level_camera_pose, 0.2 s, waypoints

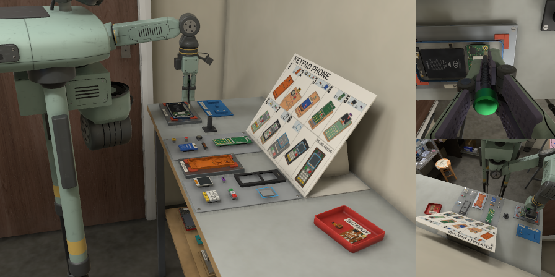R -56 482 1392, 0 100 0, 25 0 -97, 6. Base. Camera 1420, 1 42 91, 100 -3 0
R486621598500600500525500403006 B500500500

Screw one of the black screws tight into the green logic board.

R486621598499600500570500429000
